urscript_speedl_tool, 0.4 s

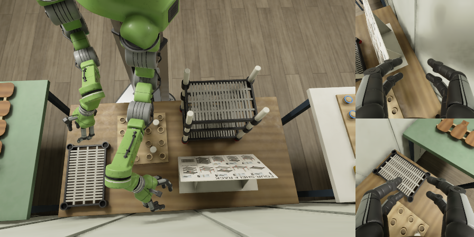R -418 979 276, -45 80 -39, -66 -1 75, 51, tips 18 -34 147, 18 34 146, -18 34 146, -18 -34 147. L -41 948 12, 53 82 -23, -41 0 -91, 52, tips 18 34 147, 18 -34 146, -18 -34 146, -18 34 147. Base. Camera 1266, 2 94 33, 100 -2 0

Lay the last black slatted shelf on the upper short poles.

speedl(in_tool([-0.054, -0.001, 0.071, 0.00, 0.00, 0.00]), a=5) # right
rq_move(150) # right
set_thumb([0.000, 0.000, 0.000]) # right
set_index([0.000, 0.000, 0.000]) # right
set_middle([0.000, 0.000, 0.000]) # right
set_ring([0.000, 0.000, 0.000]) # right
speedl(in_tool([-0.051, 0.000, 0.072, 0.00, 0.00, 0.00]), a=5) # left
rq_move(150) # left
set_thumb([0.000, 0.000, 0.000]) # left
set_index([0.000, 0.000, 0.000]) # left
set_middle([0.000, 0.000, 0.000]) # left
set_ring([0.000, 0.000, 0.000]) # left
set_base([0.000, 0.000, 0.000])
